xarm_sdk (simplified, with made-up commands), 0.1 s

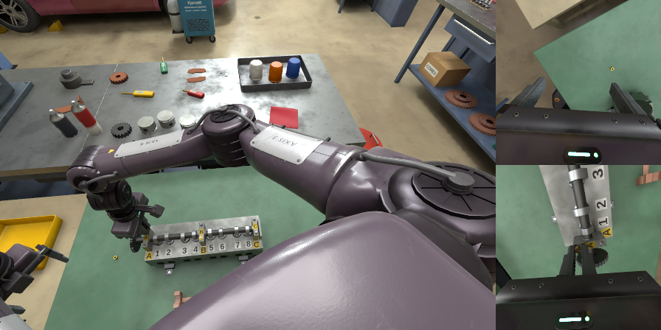R 485 62 143, 0 0 -100, -79 61 0, 9. L 479 307 182, 0 0 -100, 50 -87 0, 110. Base. Head -36 54. Camera 115 -40 792, 47 -35 -81, -59 -81 0
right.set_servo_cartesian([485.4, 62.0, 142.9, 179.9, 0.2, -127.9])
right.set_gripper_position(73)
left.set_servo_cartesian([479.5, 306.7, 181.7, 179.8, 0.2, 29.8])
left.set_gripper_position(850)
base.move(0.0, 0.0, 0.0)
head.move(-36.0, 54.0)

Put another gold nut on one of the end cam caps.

right.set_servo_cartesian([485.0, 60.7, 142.5, 180.0, -0.1, -154.4])
right.set_gripper_position(3)
left.set_servo_cartesian([479.4, 306.5, 181.7, 179.8, 0.2, 29.8])
base.move(-0.1, -0.2, 0.0)
